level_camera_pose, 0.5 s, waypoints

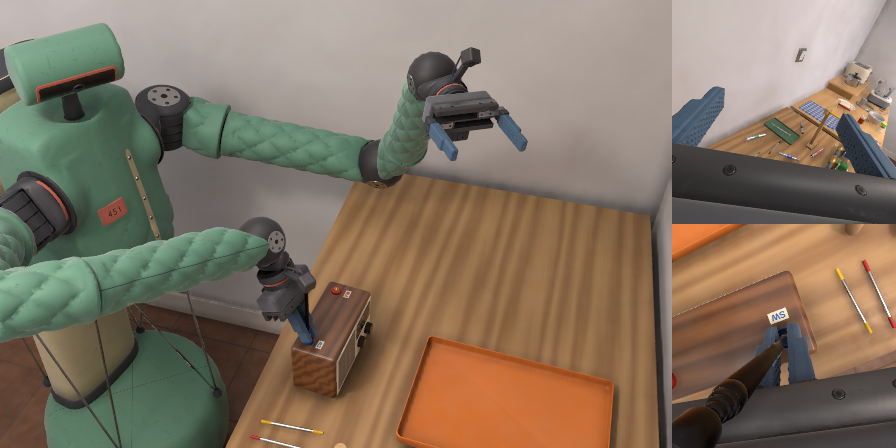R -56 1031 938, 38 90 -22, -50 0 -87, 9. L 232 635 965, 31 7 -95, -95 -7 -32, 110. Base. Camera 1171, 0 63 77, 100 0 0
R486758485538590478450500413009 L558659491531507405405493468110 B500500500

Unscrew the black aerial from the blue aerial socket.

R486758484542590511523500403000
